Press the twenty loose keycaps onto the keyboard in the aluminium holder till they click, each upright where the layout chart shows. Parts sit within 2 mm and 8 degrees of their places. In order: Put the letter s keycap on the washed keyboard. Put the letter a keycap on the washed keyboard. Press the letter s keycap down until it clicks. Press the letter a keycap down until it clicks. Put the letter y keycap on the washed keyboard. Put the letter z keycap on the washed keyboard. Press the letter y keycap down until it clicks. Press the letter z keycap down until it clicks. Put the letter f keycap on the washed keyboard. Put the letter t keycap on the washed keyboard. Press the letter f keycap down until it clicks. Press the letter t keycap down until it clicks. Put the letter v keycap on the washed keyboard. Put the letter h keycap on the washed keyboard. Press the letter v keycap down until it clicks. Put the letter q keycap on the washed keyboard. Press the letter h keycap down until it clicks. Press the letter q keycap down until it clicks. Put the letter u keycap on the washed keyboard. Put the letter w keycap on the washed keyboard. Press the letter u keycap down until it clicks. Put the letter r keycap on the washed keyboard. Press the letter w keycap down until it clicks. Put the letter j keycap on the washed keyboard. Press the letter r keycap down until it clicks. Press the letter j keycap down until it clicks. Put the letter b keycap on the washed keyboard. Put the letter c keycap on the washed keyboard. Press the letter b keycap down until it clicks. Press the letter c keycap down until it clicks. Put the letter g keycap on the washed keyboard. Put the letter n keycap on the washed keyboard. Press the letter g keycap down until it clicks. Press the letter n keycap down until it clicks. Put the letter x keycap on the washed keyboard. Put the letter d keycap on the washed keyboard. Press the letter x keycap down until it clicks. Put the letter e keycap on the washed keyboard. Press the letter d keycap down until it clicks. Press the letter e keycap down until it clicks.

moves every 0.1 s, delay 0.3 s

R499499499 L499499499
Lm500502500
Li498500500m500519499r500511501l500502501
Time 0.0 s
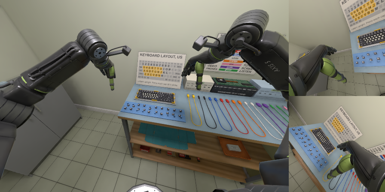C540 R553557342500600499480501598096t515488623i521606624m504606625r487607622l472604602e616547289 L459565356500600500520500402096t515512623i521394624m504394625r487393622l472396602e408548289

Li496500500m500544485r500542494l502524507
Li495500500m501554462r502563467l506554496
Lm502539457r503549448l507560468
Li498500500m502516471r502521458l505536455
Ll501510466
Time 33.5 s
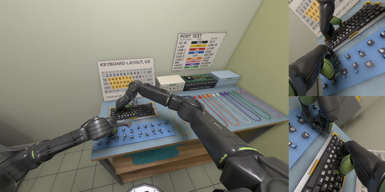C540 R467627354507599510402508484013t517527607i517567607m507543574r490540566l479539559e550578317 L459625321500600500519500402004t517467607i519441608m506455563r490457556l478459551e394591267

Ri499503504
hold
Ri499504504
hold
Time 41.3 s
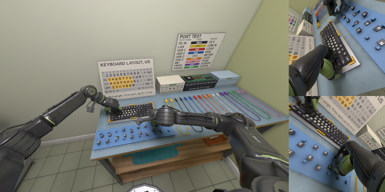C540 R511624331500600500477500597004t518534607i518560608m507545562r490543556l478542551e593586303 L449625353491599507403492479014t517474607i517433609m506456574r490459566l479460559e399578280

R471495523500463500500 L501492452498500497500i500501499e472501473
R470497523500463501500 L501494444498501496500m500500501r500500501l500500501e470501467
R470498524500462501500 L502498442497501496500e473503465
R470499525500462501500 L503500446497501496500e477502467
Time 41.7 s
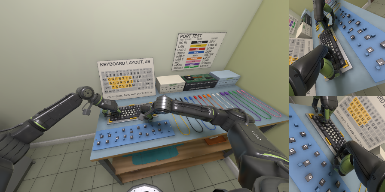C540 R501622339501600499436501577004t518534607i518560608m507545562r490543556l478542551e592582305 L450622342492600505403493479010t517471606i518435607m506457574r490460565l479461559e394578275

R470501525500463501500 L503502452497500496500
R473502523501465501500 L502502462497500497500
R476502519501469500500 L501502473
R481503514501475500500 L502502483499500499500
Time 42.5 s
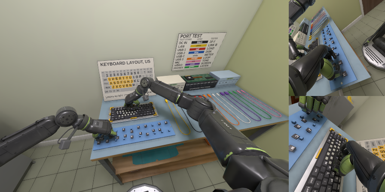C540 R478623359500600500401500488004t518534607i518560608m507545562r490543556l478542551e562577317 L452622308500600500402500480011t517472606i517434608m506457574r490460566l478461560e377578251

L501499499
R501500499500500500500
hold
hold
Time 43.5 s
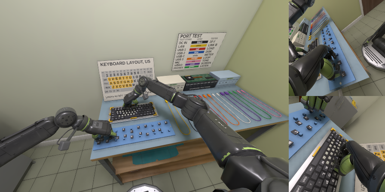C540 R477625360500600500402500481004t518534607i518560608m507545562r490543556l478542551e555577318 L452623307500600500402500480011t517472606i517434608m506457574r490460566l478461560e377578251

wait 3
R500502499 L500503500500501500500
R500505499 L500507501500502500500
R501504499 L501508500
R501502499t500504498i501495497 L501506500t501495500i501505500
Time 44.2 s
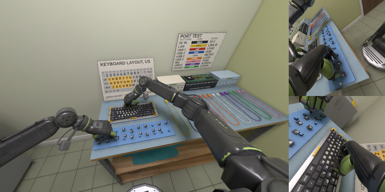C540 R477624360500600500402500481004t518534607i518560608m507545562r490543556l478542551e556577318 L452623307500600500402500480011t517472606i517434608m506457574r490460566l478461560e377578251

R501501499t500501499i500498499 L501503499
R501501499t500499500i500501500 L501501499i501505500
Rt500496501i499504500 Li501505500
Rt500494501i499506500 Li500505500
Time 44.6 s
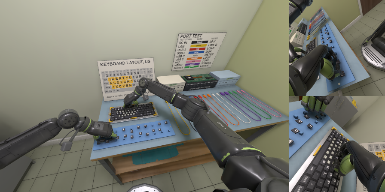C540 R477627360500600500402500481004t518533607i518560608m507545562r490543556l478542551e555578317 L452626307500600500402500482007t517469607i518437608m506457574r490460566l478461560e378580251

R501496500t500494501i499507500m500499505r500500503l500499502 Lt500502499i500501499
R501494500t500497500m500498507r500499504l501498505 Lt500499498i500502498m500500499r500500499l500500499
R501495499t500499499m500499508r500498507l500499504 Lt500497498i500503498m500500497r500500497l501500497
Rm499500506r500499504 Li500504498
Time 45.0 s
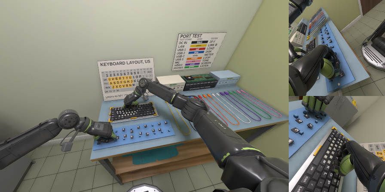C540 R477627360500600500402500481011t517529607i517564608m507545563r490543556l478542551e555578317 L452626307500600500402500482004t518468607i518441609m506457574r490460566l478461560e378580251

Rm499500504r500500503l500500502 Lt500495498i501506497m500500497r500500497l501499497
Rm500500503r500500502 Lt500495498i501507497m500500497r500500497
R502498500r500500502 Lt500494497m500500497r500500497l500500498
R512497502505500496500r500500502l500500502 L500498499m500500497r500500497l500500498
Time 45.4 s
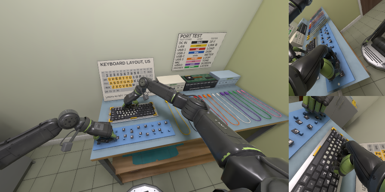C540 R477626360500600500402500481014t518527606i517568608m506544572r490541562l478540556e555578317 L452627307500600500402500482003t518467606i518441608m506457571r490460563l479461557e378580251

R521497504510499493500 L500497499
R516501502508499495500r500499501l501500501 L501495499m500500497r500499497l500499498
R506505500 L501494500
R501507499l501499501 L500493500i501508496m500500497l500499498
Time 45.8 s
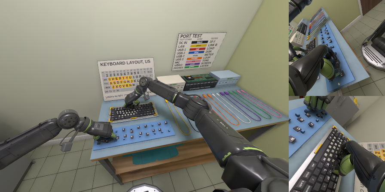C540 R481625361504600506402505481014t518527606i517568608m506543574r490541565l478540558e557577318 L452626307500600500402500482003t518467606i518441608m506456568r490460560l479460554e378580251

R501507500 L500493499m500499498r499499499
R502509500 L501495499
R503510500 L501497500
Lm500499499r500499499
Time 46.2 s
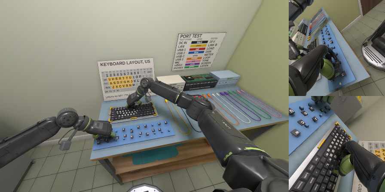C540 R483627362507599510402509481014t518527606i517567607m506543574r490540566l479539559e560577318 L452624308500600500402500482003t518467607i518441608m507456564r490459557l478459552e377579251

hold
Ri499503504 L501499500
hold
R503507499e501497500
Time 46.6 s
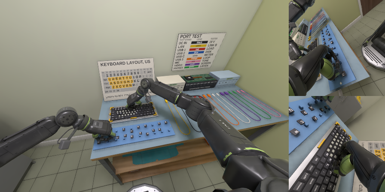C540 R483627363506599510402508481013t518527606i518566605m506543574r490540566l479539560e560578318 L452623308500600500402500482004t518467607i518441608m506455563r490458556l478459551e377579252

R503498499i499504505e501494501
R503489497i499503503 L502499502
R506487490499500500500t500504499i500498499m500500499l500500499 L503497510
R511488480499500501500t500506498i501493496m500500497r500500497l500500497 L505494521
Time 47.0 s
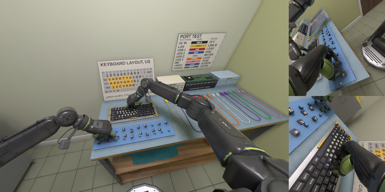C540 R483627363506599510402508481013t518527606i517566607m506543574r490540566l479539560e560577318 L452623308500600500402500482004t518467607i518441608m506455563r490458556l478459551e377579252

R518492469498500502500t500507498i501493497l501500497 L508493535
R522494462497500502500t500499500i500499500m500500501r500500501l500500501 L510495546500499500500
R525497459496500502500t500496502i500503502r500500502l500500502 L510497551
R524500458495500503500i499503502e539503485 L509500551e529497537
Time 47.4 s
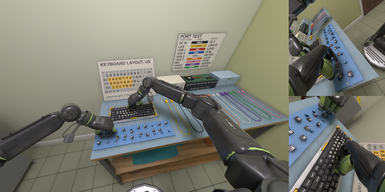C540 R486623356506599509402507480008t517531605i518564606m507543572r490540564l479539558e566576317 L453622315500600500402500482004t518467607i518441608m506455563r490458556l478459551e380579255

R522502461496500503500t500498501r500501501l500500501 L509502545
R518503467496500502500 L507503538
R513502475 L505504528
R509502483498500500500 L503504519
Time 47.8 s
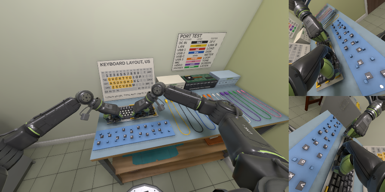C540 R496622338502600504402503480011t518529606i517565608m507543574r490540565l479539559e583578311 L457621337500600499402500481004t518467607i518441608m506455563r490458556l478459551e391579271

R505502490 L501503510
R502501495499500500500 L500501504
L500500501
hold
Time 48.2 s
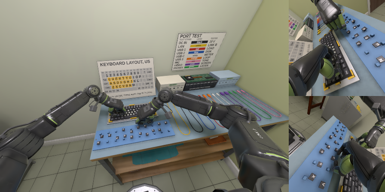C540 R501624329500600501402501480011t517528607i517565608m507543574r490540566l478539560e592579306 L459623348500600499402500481004t518467607i518441608m506455563r490458556l478459551e401579280

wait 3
R499499499 L499499498
L498499498
R499499499
hold
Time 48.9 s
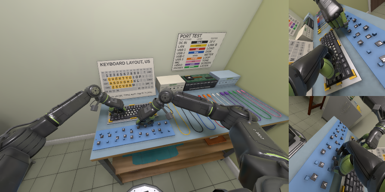C540 R502624328500600500402500480011t517528607i517565608m507543574r490540566l478539560e593579305 L459624349500600500402500481004t518467607i518441608m506455563r490458556l478459551e402579281

hold
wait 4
R500503498500501500500 L501501499
R501506498 L501504499
R501507499500501500500 L501504499
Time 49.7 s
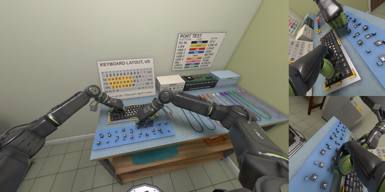C540 R501624328500600500402500480011t517528607i517565608m507543574r490540566l478539560e593579306 L458624349500600500402500481004t518467607i518441608m506455563r490458556l478459551e401579280

R500505500t500505500i501495500 L501502499t500496497i501506497
R500503499 L500501499t500499499i500502499
Ri501494500 L500501499t500501500i500499500
R500500499t500502500i500495500 Lt500504501i500497500
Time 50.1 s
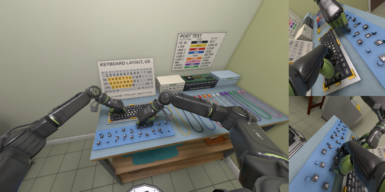C540 R502626328500600500402500482011t517528607i517565608m507543574r490540566l478539560e593580305 L459625349500600500402500481004t518467607i518441608m506455563r490458556l478459551e402580280

Ri500497500 L500499499t500506502i499495500
Rt500498499i500498498 L500497499t500509501i499492499m500501505r500500503l500501502
Rt501501498i501496497m500500499r500500499l500500499 L500495499t499508501m500502507r500501504l501502505
Rt500503497i501494496m500500497r500500497l501500497 Lt499504499m500502507r500500505l500501504
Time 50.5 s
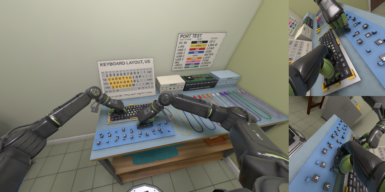C540 R502627328500600500402500482004t517533607i518560609m507543574r490540566l478539560e593581305 L459626349500600500402500481006t518468606i518440608m506455563r490458556l478459551e402580281

Rt500504498i501493497m500500497 L500497499t500498499m500500506r500500504
Rm500500497r500500497l501501497 Lm500500504r500500503l500500502
Rm500500497r500500497l501501497 Lm500500503
Rm500500497r500500497 L498499499501500501500r500500502
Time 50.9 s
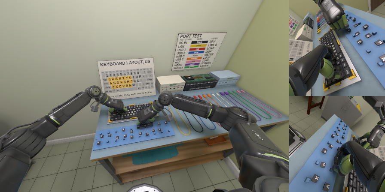C540 R502627328500600500402500482004t518533606i518559608m507543572r490540565l479539558e593581305 L459625349500600500402500481017t517477607i517432607m506457569r490458560l478460555e402580281

R500498499m500500497r500500497l500500498 L489498498504500506500l501500502
R500497499 L480497497507501510500
R500495499m500500497r500501497l500500498 L485500498505501507500r500501501
R500494499 L495505498l500500501
